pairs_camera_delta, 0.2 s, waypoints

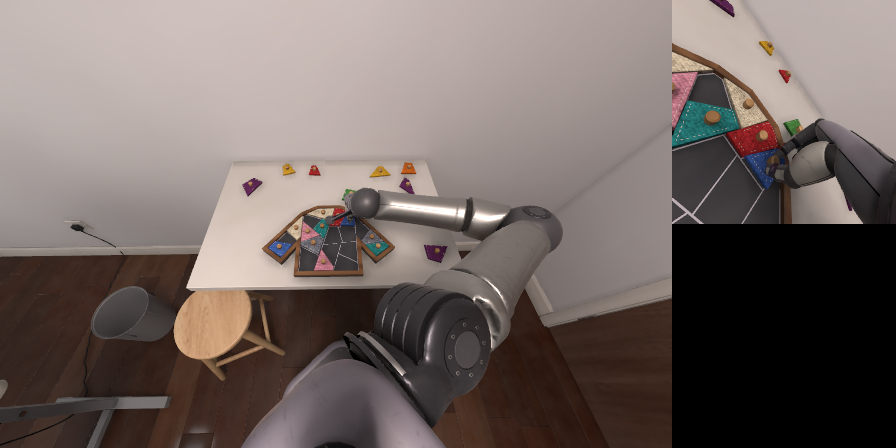R 42 -25 703, 0 57 82, -13 -82 56, 4, tips 13 26 105, 13 49 106, 5 37 56, -8 35 50. Base. Head -40 55. Camera 601, 0 -57 -82

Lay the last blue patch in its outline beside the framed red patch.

position x=+0 y=+4 z=+4 grip=-4 thumb thumb_x=+1 thumb_y=+7 thumb_z=-2 index index_x=+1 index_y=-7 index_z=-2 middle middle_x=+0 middle_y=+0 middle_z=+0 ring ring_x=+0 ring_y=+0 ring_z=+0 | base forward=+0 left=+0 turn_left=+0.0 | head pan=+0.1 tilt=+0.0
